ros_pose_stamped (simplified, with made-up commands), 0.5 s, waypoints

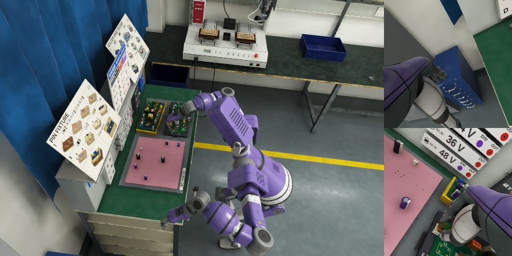R 516 -325 83, 0 0 -100, 100 -4 0, 10, tips 15 32 124, 24 56 126, 6 57 125, -10 42 56. L 420 380 197, 0 0 -100, -97 -26 0, 96, tips 15 12 123, 21 -106 124, 4 -106 125, -13 -107 122. Base. Camera 373 950 1480, 1 -68 -73, -100 -7 6
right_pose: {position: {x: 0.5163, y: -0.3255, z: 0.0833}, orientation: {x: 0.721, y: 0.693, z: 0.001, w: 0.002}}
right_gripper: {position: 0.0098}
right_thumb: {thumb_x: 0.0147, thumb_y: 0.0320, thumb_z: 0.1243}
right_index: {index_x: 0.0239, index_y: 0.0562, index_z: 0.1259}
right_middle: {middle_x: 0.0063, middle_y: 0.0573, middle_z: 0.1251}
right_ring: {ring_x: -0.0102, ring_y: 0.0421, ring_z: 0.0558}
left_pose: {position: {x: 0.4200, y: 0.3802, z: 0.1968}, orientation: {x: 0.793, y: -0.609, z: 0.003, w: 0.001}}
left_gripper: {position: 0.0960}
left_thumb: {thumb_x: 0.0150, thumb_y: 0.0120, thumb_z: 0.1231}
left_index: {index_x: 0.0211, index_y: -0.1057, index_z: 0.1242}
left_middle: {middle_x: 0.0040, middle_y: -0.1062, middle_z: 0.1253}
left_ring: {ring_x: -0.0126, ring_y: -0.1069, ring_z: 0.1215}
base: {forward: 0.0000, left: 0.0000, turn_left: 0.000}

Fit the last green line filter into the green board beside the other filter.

right_pose: {position: {x: 0.4945, y: -0.3582, z: 0.0659}, orientation: {x: 0.721, y: 0.693, z: -0.001, w: 0.001}}
right_gripper: {position: 0.0000}
right_thumb: {thumb_x: 0.0162, thumb_y: 0.0430, thumb_z: 0.1215}
right_index: {index_x: 0.0222, index_y: 0.0488, index_z: 0.1239}
right_middle: {middle_x: 0.0059, middle_y: 0.0525, middle_z: 0.1230}
right_ring: {ring_x: -0.0102, ring_y: 0.0421, ring_z: 0.0557}
left_pose: {position: {x: 0.4200, y: 0.3801, z: 0.1968}, orientation: {x: 0.793, y: -0.609, z: 0.002, w: 0.001}}
base: {forward: 0.0000, left: -0.0002, turn_left: 0.000}
